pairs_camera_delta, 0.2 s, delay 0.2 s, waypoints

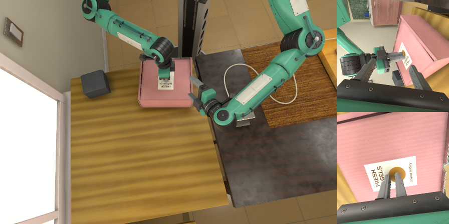R -10 -169 890, 7 34 94, 2 -94 34, 12. L 98 -103 760, -48 -63 61, 4 68 74, 80. Base. Camera 1782, -5 -31 -95

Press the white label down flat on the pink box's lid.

R: position x=+0 y=+1 z=+6 rotation rx=-0.2 ry=+0.0 rz=+0.0 | L: position x=+7 y=-4 z=-9 rotation rx=-0.2 ry=-0.3 rz=+0.4 | base forward=+0 left=+0 turn_left=+0.0
